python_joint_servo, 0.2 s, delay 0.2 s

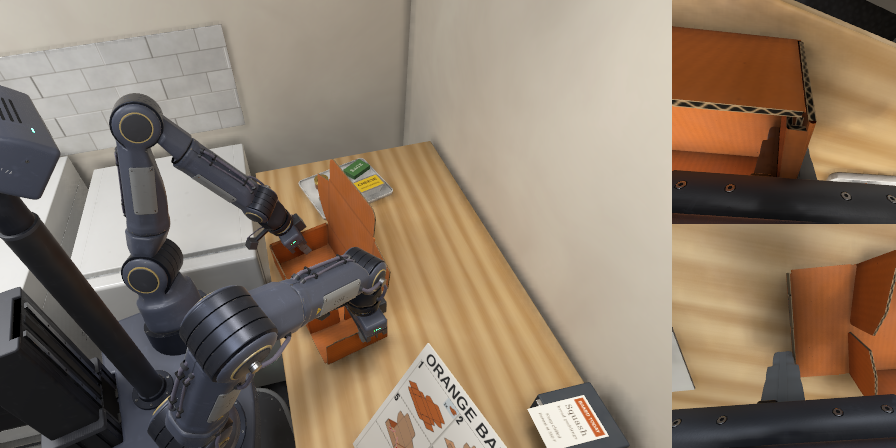R joints -21 23 -6 104 -20 59 26, 429 -142 78, 1 0 -100, -1 100 0, 0. L joints -23 17 -20 128 -52 19 49, 425 197 22, 40 0 -91, -1 100 -1, 10. Torso joints 500. Base. Camera 209 -588 933, 26 65 -72, 90 -43 -6
right.servo_j([-0.366, 0.407, -0.101, 1.820, -0.352, 1.033, 0.461])
right.gripper.move(0.000)
left.servo_j([-0.410, 0.301, -0.341, 2.241, -0.900, 0.337, 0.860])
left.gripper.move(0.010)
torso.move(0.500)
base.move(0.000, 0.000, 0.000)

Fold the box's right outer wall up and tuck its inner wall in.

right.servo_j([-0.351, 0.489, -0.113, 1.873, -0.370, 0.896, 0.489])
left.servo_j([-0.447, 0.315, -0.395, 2.262, -0.980, 0.291, 0.942])
left.gripper.move(0.009)
